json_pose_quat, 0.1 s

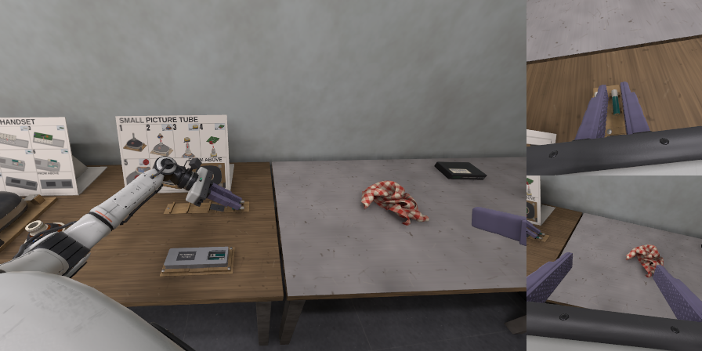R 426 -186 370, 70 46 -54, 56 -83 1, 128. L 522 334 42, 38 -70 -60, -88 -48 0, 21. Base. Head 27 39. Camera 146 39 547, 69 35 -63, 45 -89 0
{"right": {"position": [0.426, -0.186, 0.370], "rotation": [0.134, -0.839, -0.260, -0.459], "gripper": 0.128}, "left": {"position": [0.522, 0.334, 0.042], "rotation": [0.228, 0.771, -0.456, 0.382], "gripper": 0.021}, "base": [0.000, 0.000, 0.000], "head": [0.471, 0.681]}

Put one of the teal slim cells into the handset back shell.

{"left": {"position": [0.523, 0.335, 0.038], "rotation": [0.227, 0.771, -0.456, 0.382]}, "head": [0.473, 0.680]}
